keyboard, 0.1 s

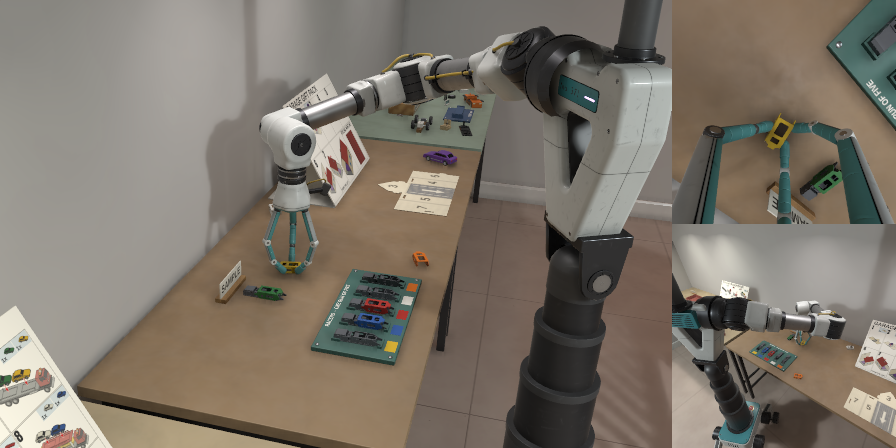R -75 729 1387, 0 100 0, -1 0 -100, 28, tips 0 -24 199, 15 10 200, -15 10 200. Base. Camera 746, 1 41 91, 100 -3 0

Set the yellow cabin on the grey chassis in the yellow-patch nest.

> r6 s1 x15
